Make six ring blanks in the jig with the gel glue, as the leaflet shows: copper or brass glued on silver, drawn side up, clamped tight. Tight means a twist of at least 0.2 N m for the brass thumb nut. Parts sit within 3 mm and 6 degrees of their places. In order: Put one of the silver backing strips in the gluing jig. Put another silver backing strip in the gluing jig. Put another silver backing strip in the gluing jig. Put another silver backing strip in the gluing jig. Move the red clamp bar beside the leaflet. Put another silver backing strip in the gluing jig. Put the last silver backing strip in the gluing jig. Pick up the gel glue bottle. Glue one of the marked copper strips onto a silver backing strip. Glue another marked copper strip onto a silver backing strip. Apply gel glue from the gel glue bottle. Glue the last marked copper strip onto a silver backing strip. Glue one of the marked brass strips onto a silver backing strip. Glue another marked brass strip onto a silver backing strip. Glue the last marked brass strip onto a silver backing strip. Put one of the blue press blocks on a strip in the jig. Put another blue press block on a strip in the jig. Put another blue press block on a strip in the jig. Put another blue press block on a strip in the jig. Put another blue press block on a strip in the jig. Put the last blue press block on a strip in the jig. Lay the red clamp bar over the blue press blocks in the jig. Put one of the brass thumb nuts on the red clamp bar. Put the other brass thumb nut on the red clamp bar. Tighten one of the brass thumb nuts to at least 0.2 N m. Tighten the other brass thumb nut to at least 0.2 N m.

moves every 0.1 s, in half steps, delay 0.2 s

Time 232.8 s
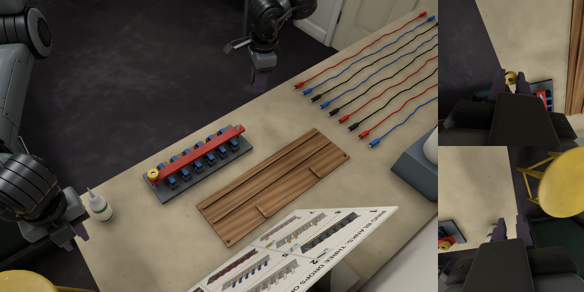C553 R430656308500600500420500440022e403593386 L526656416500600499526499404023e526584492

L482498460499434498500e396512478
L480498454501426497500e438502492
L481494452499422498500e477496503
L483494451497422497500e508496508
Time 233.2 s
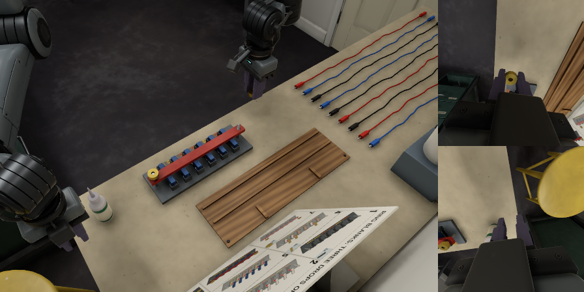C553 R430656308500600500420500440022e403593386 L522656409500600501568501427023e501587487

L482496453497422497500e520500506
L480498454497424499500e528502499
L482498453497426499500
L482500455497428499500
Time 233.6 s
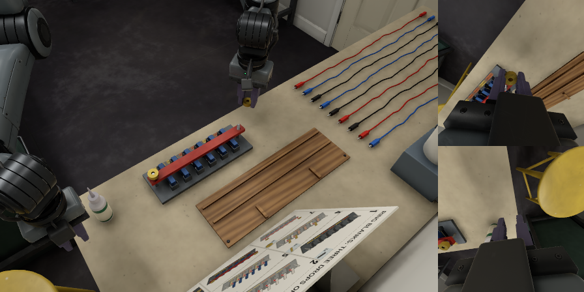C553 R430656308500600500420500440022e403593386 L518656400500600501598501478023e502587487

L481502458499434498500
L483508466499450498500
L487516471499472498500
L491516480
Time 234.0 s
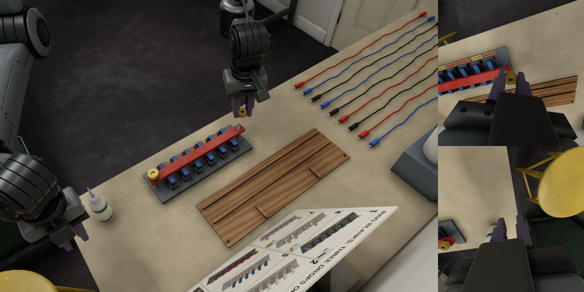C553 R430656308500600500420500440022e403593386 L514657391500600500597500526023e508590480

L495508489500498500500
hold
hold
hold
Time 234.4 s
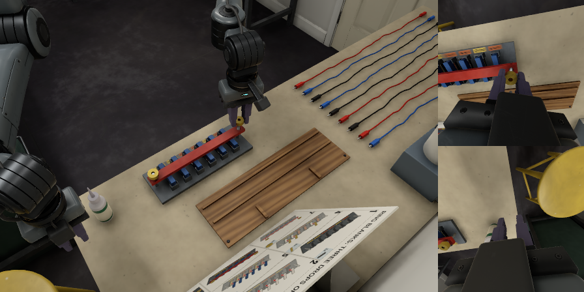C553 R430656308500600500420500440022e403593386 L513659389500600500595500530023e508591476

L501504502
L502508504
L500510504e490502493
L499510503
L500512500
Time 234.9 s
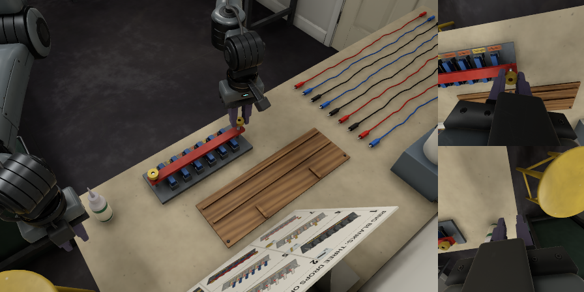C553 R430656308500600501420500440022e403593386 L513660389500600500595500530023e506591476

L502512499
L500510500
L500508500
hold
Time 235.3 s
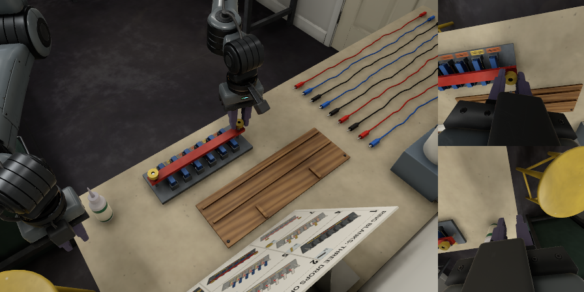C553 R430656308500600500420500440022e403593386 L513663389500600500595500530023e504591475

hold
R517514508500500500512
R535530520
R553542531
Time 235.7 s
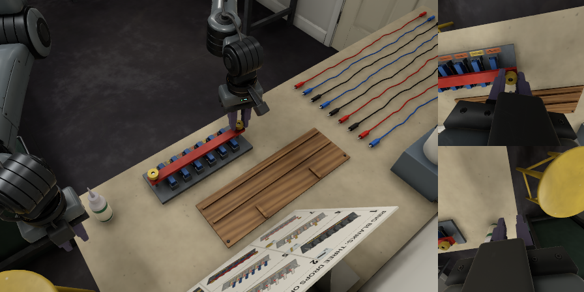C553 R431656308500600500420500440022e402593386 L513663389500600500595500530023e504591475

R567546538
R576544548
R582536551
R583526555
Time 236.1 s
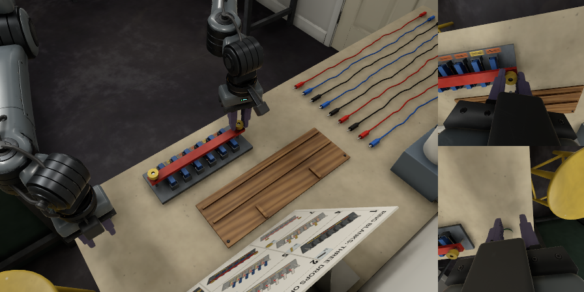C553 R443665316500600501420500440034e396593384 L513663389500600500595500530023e504591475

R584512557
R582500562
R579488566
R570474570
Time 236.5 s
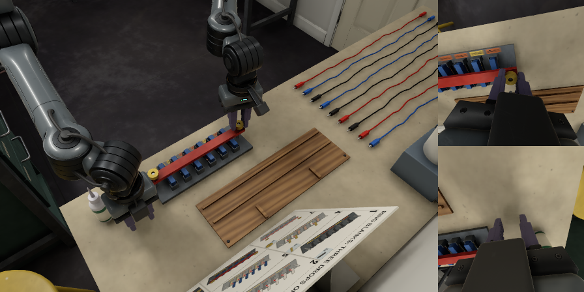C553 R461670328500600501420500440034e399593385 L513663389500600500595500530023e504591475

R558462573
R539452574
R519444577
R488444571500498500500
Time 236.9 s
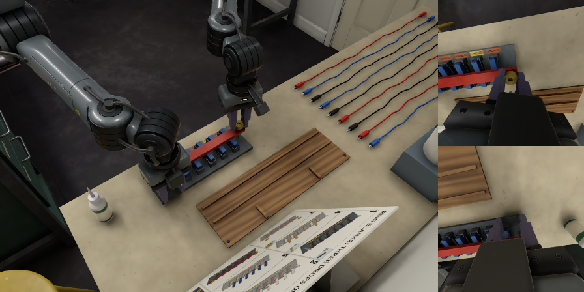C553 R475663344500600500420500440034e402594392 L513663389500600500595500530023e504591475

R462450558500492500500
R458468534500466500500
R468488512500440500500
R476498500501430502500
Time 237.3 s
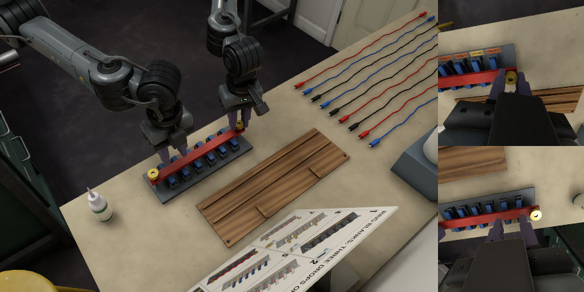C553 R471652359501600500424500435034e395593405 L513663389500600500595500530023e504591475

R476500500501428502500
R479502496500428500500
R480506494500428500500
R483508490500428500500e515500500
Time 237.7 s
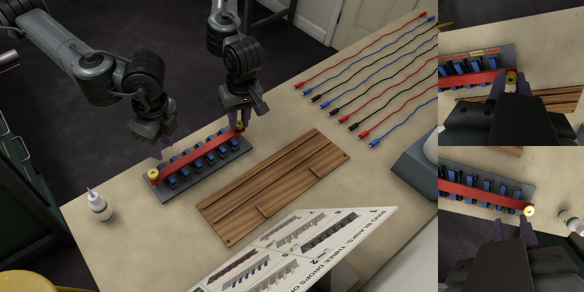C553 R466651359500600500467500405034e396593408 L513663389500600500595500530023e504591475

R484510488500430500500e516502493
R487512481500430500500
R490514478500430500500
R495516478500432500500e496502471
